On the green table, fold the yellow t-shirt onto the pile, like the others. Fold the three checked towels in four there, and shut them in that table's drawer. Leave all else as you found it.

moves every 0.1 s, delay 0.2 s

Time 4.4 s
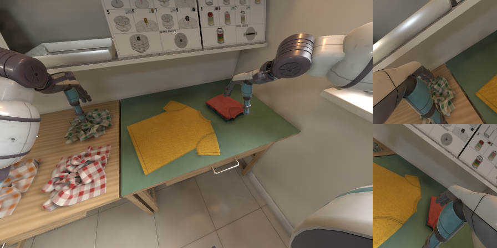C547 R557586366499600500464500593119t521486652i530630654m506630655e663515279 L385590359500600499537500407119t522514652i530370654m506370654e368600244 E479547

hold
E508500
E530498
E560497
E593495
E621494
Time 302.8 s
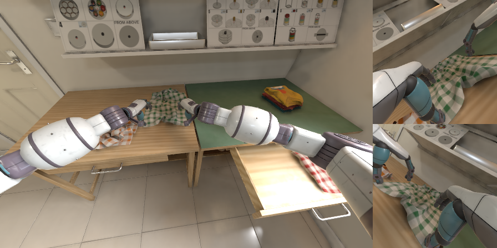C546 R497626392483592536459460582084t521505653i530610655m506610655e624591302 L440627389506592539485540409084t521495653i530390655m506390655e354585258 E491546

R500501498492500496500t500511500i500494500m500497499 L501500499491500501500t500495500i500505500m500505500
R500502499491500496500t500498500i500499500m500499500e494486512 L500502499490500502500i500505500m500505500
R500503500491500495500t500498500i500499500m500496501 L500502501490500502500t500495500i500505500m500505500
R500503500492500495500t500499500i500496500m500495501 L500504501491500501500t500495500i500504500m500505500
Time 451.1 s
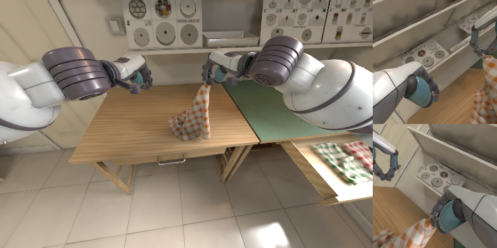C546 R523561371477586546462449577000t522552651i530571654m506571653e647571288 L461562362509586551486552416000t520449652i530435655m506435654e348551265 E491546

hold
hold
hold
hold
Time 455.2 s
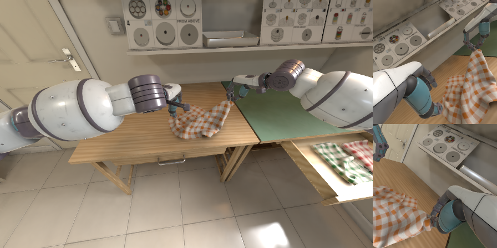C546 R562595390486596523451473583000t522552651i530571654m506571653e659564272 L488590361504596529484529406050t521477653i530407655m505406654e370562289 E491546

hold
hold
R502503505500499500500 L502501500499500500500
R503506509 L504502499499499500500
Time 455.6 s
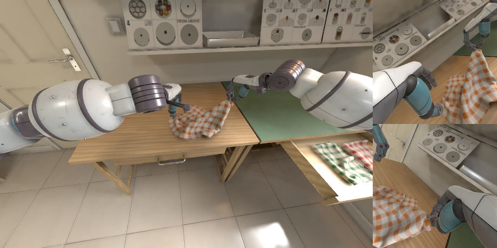C546 R562595390486596523451473583000t522552651i530571654m506571653e660564272 L488590361505596529484530406053t521479653i529406655m505405654e370562289 E491546

R504509511499498500500 L506503499499498500500
R505509512499498499500 L506504499499498500500
R505509513499498499500 L506505499499498500500
R505509513499498499500 L506505498499498500500
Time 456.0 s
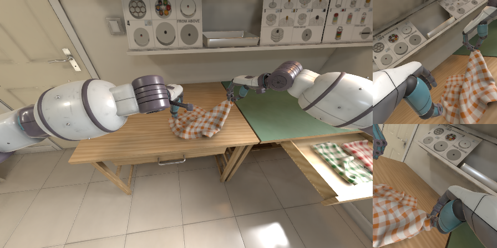C546 R564598394486596522449474582000t522552651i530571654m506571653e658565273 L490591360504596528486528405053t521479653i529406655m505405654e372562291 E491546

R506510514499498499500 L507505498499497500500
R507512515499498499500 L508506499499497500500
R507513515499498499500 L509507499498497500500e512501509
R508514516499498499500 L510507498498497501500
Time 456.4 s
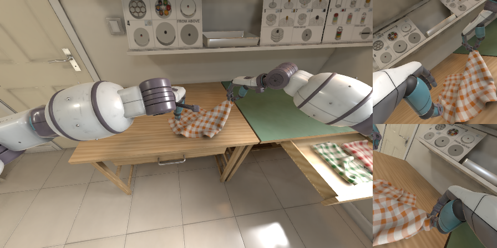C546 R566602400487597520446476581000t522552651i530571654m506571653e656568277 L493593360503596527490527404053t521479653i529406655m505405654e375564293 E491546

R508514516498497499500 L510507498498496501500
R509515515498497499500e492503511 L510508498498496500500
R509515515499498498500 L510508499498496500500
R509515515499498498500 L510507498498496500500
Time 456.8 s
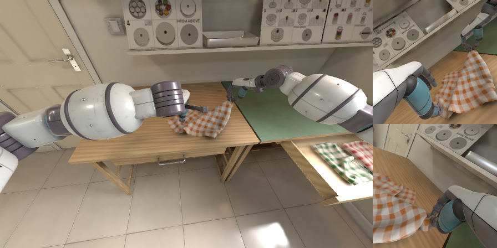C546 R569608406487598517443479579000t522552651i530571654m506571653e653571281 L497596359501597524495524403053t521479653i529406655m505405654e381565297 E491546

R509514514499498499500 L510507498499496500500
R509513513499498499500 L510508499499496500500
R508512512499498499500 L511508499498497500500
R508511511499498499500 L511508499498496500500
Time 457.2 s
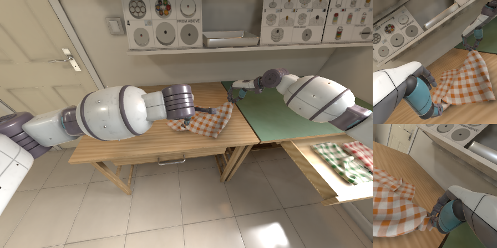C546 R574614413489598515440481578000t522552651i530571654m506571653e649573284 L501600358501598522501522402053t521479653i529406655m505405654e387568301 E491546

R508509511499498499500 L511508500498496501500e516502509
R507509510 L511509500498496501500e516502508
R507508509500499499500 L511508500498496500500e516504507
R506507508500498499500 L510508499499496500500
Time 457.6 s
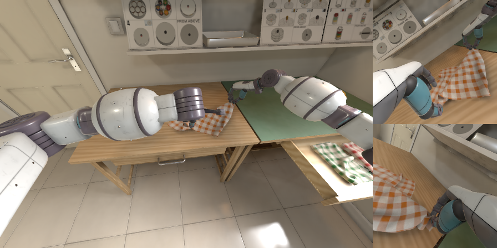C546 R577619418489599513437483576000t522552651i530571654m506571653e646575288 L506603358499598519506519402053t521479653i529406655m505405654e393570304 E491546

R503504505 L506505500
L502501500500499500500
hold
hold
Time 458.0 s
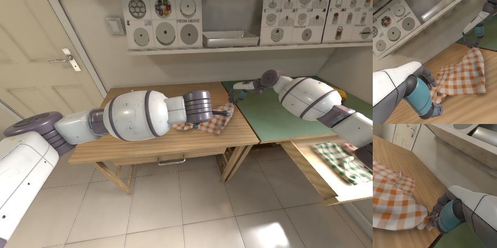C546 R579621420490599512436484575000t522552651i530571654m506571653e643576290 L509606357498599517511517402053t521479653i529406655m505405654e399572306 E491546

hold
L500501501
R499500500 L499501501 B500499500
R498500500 L498500500 B500498500
R497500500 L497499499 B500497500
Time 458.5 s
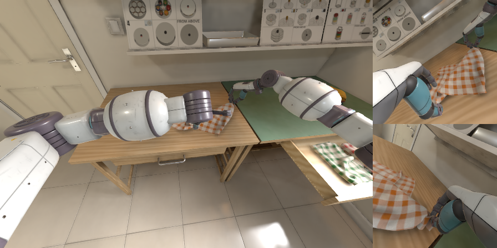C546 R579621420490599512436484575000t522552651i530571654m506571653e644576290 L509606357498599517511517402053t521479653i529406655m505405654e399572306 E491546

R497500499 L496500499 B500496500
R496500499 L496500500 B500496500
R495500500 L495500500 B500495500
R494500500 L494500499 B500494500
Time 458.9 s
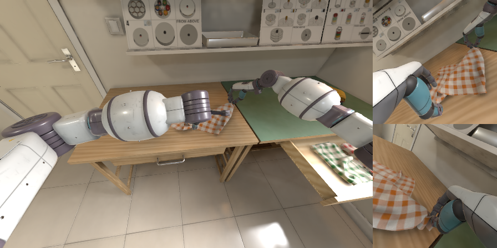C546 R578621420490599513436484575000t522552651i530571654m506571653e643577290 L508606357498599517511517402053t521479653i529406655m505405654e398572306 E491546

R494500499 L493500499 B500493500
R493500499 L493500499 B500493500
R492500499 L493500498 B500492500
R491500499 L491501498e491497496 B500491500
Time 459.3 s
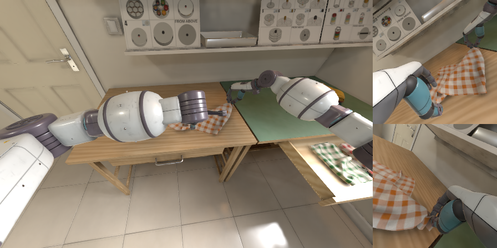C546 R575621420490599512436484575000t522552651i530571654m506571653e643577291 L505606357498599517511517402053t521479653i529406655m505405654e395572305 E491546

R491500499 L490501499 B500490500
R490500498 L490500499 B499490500
R489500498 L490499499 B499489500
R489500498 L489499498 B500489500
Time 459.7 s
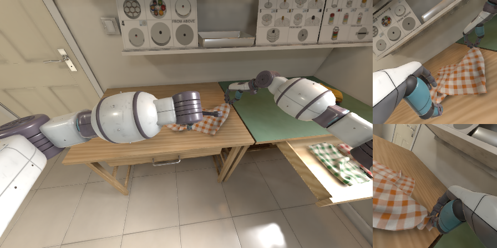C546 R572621419490599512436484575000t522552651i530571654m506571653e642578292 L501606356498599517511517402053t521479653i529406655m505405654e392572303 E491546

R489499499 L488500498 B500488501
R488500499 L487501499 B500488500
R487500498 L487501499 B500487500
R486500498e497499504 L487500498e487496492 B500486500
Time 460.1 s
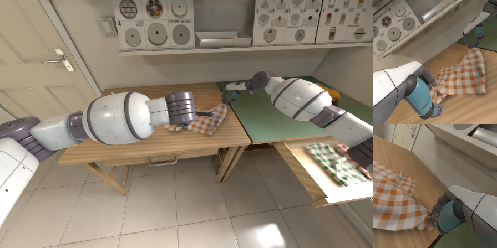C546 R567621419490599512436484575000t522552651i530571654m506571653e641578293 L497606356498599517511517402053t521479653i529406655m505405654e387572300 E491546

R486500498 L486500498e487495492 B500486500
R486500498 L485500498 B500485500
R485501498 L485500498 B500485500
R484500498 L485500499 B500485501
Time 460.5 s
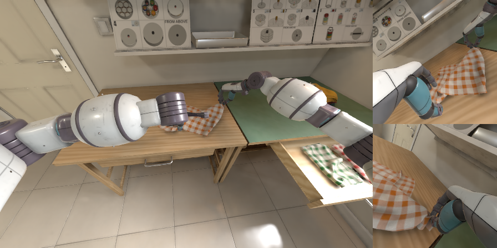C546 R562621418490599512436484575000t522552651i530571654m506571653e640578294 L491606355498598517511517402053t521479653i529406655m505405654e382571297 E491546

R485500498 L485500498 B499484500
R484500497 L484500498 B499484500
R484500497 L484499497e485495489 B500484500
R483500498 L483500498e485494488 B500483500
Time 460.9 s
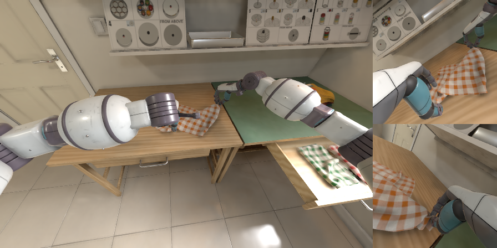C546 R554621417490599512436484575000t522552651i530571654m506571653e638580296 L484606354498599517511517402053t521479653i529406655m505405654e376570292 E491546

R483500498 L483501498 B500483500
R484500498 L483500498 B500483500
R483500497 L483500497 B500483500
R482500498 L483500498 B499482501
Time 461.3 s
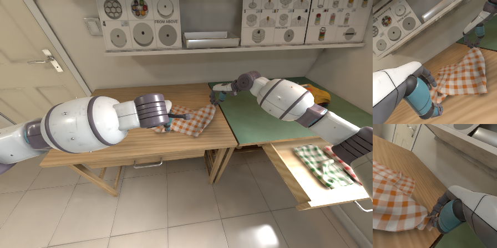C546 R547621416490599512436484575000t522552651i530571654m506571653e635581297 L477606353498599517511517402053t521479653i529406655m505405654e369569286 E491546

R483500498 L483500498 B499482501
R484500498e495500505 L483500498e486494486 B500483500
R483499497e495500505 L483500497 B500483500
R482500498e493502506 L482500498 B500482500
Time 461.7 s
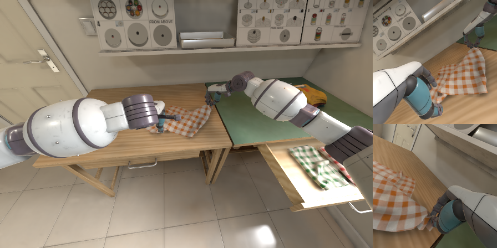C546 R539622415490599512435484575000t522552651i530571654m506571653e632583300 L469606352498599517511517402053t521479653i529406655m505405654e363569281 E491546

R482501498e492504505 L482500498 B500482500
R484500498e493503504 L483500498 B500483500
R484500497e493502505 L484500498 B500483500
R482500497 L483500497 B500483500
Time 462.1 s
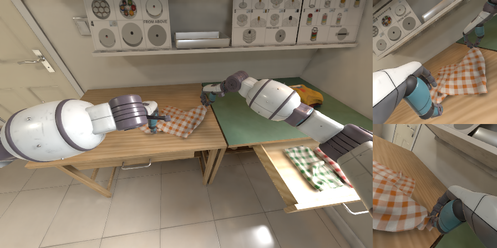C546 R532621414490599512435484575000t522552651i530571654m506571653e629583302 L462606351498599517511517402053t521479653i529406655m505405654e357566274 E491546

R483499498 L483500498 B499483500
R484500498 L484500498 B499484500
R484499498500500501500 L484499497 B500484500
R484500498 L484500498 B500484500
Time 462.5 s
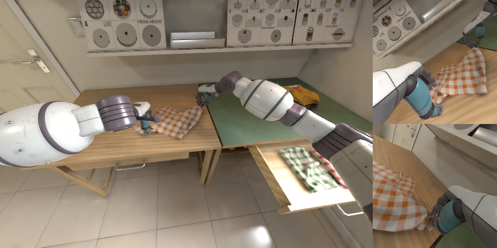C546 R525621413490599512435484575000t522552651i530571654m506571653e626584305 L455606350498599517511517402053t521479653i529406655m505405654e353565267 E491546

R485500498 L484501499 B500484501
R485501498 L485501498e491494486 B500485501
R485500498 L486500498e490492486 B500485500
R486500498 L485500498 B500486500
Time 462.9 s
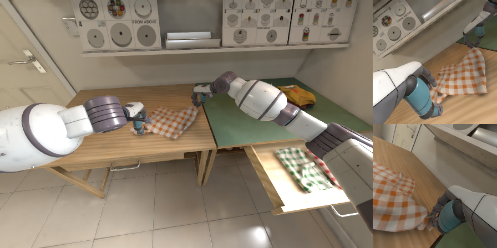C546 R518621412489599512436484575000t522552651i530571654m506571653e622586307 L447606349498599517511517402053t521479653i529406655m505405654e348564261 E491546

R487500498 L486500498 B500486500
R487500498 L487500498 B499487500
R487499498 L488500498 B499487500
R488499498 L488499498 B500488500
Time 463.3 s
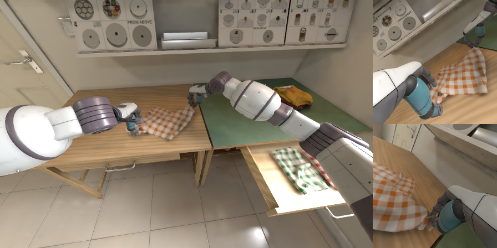C546 R512621411489599512436484575000t522552651i530571654m506571653e618587309 L441606349498599517511517402053t521479653i529406655m505405654e344561255 E491546

R488500499 L488500499 B500488500
R489501499 L488501499 B500489500
R490500499 L490500499 B500490500
R491499498 L491499499 B500490500
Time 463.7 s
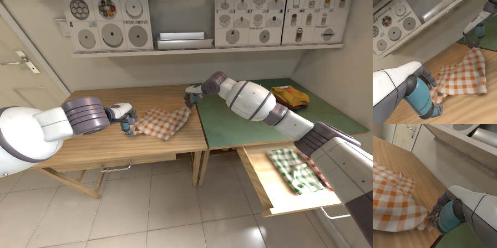C546 R506621411489599512436484575000t522552651i530571654m506571653e615588310 L436606348498599517511517402053t521479653i529406655m505405654e342560250 E491546

R491500498e496498504 L490500499 B500491500
R492500499 L491500499 B500492500
R492500500 L493500499 B500492500
R492501499 L493500499 B500493500
